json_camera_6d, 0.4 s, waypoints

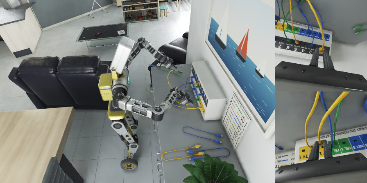R 454 99 1472, 77 47 44, -1 -67 74, 15. L 341 -205 1565, 78 45 43, -2 -68 74, 15. Base. Camera 2114, -10 -74 -67
{"right": {"position": [0.454, 0.099, 1.472], "rotation": [-0.637, 0.577, 0.511, -0.013, -0.671, 0.741], "gripper": 0.015}, "left": {"position": [0.341, -0.205, 1.565], "rotation": [-0.624, 0.584, 0.519, -0.021, -0.676, 0.736], "gripper": 0.015}, "base": [0.000, 0.000, 0.000]}

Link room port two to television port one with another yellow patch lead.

{"right": {"position": [0.459, 0.102, 1.477], "rotation": [-0.637, 0.577, 0.512, -0.014, -0.672, 0.740], "gripper": 0.000}, "left": {"position": [0.341, -0.205, 1.565], "rotation": [-0.624, 0.584, 0.519, -0.021, -0.676, 0.736], "gripper": 0.000}, "base": [0.000, 0.000, 0.000]}
